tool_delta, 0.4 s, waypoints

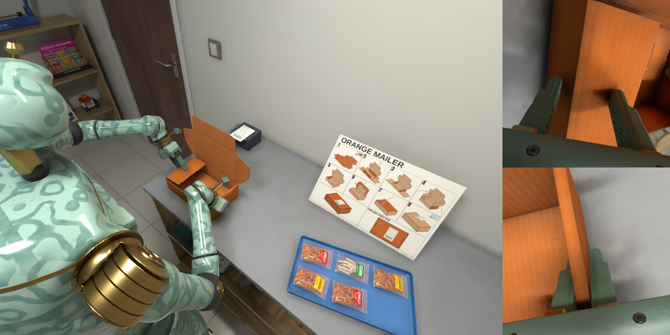R -86 808 597, 35 82 45, 78 0 -63, 9. L -278 756 744, 45 86 -23, 64 -49 -59, 50. Base. Camera 1657, 2 71 70, 100 -2 0

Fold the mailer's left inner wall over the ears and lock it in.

R500499500500501500491 L498492527543530511500 B500500500
